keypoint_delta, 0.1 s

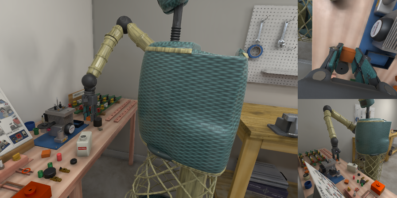R -343 432 925, -1 100 -3, -97 0 26, 35. Base. Camera 529, 2 29 96, 100 -7 0

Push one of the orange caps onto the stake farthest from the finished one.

R486500552484500499512500492 B500500500
